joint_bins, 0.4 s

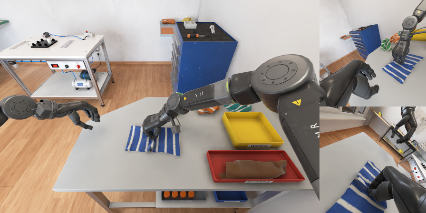R joints 104 9 -136 78 -14 27 103, 483 38 25, 0 2 -100, -1 100 2, 0, tips 13 36 125, 17 50 125, 3 52 126, -13 47 122, -28 49 110. L joints 84 76 -89 106 109 -37 -2, 470 268 142, -5 -39 -92, -89 43 -14, 22, tips 15 -28 124, 21 -66 125, 4 -65 125, -13 -66 122, -27 -68 109. Torso joints 278. Base. Head 0 40. Camera 104 3 573, 73 0 -68, 0 -100 0

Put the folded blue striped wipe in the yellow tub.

134 135 142 134 97 137 159 0 128 128 128 128 128 128 128 128 128 128 128 128 128 128 128 128 128 128 128 128 128 127 60 128 128 128 128 128 128 128 128 128 128 128 128 128 128 128 129 128 128 128 128 128
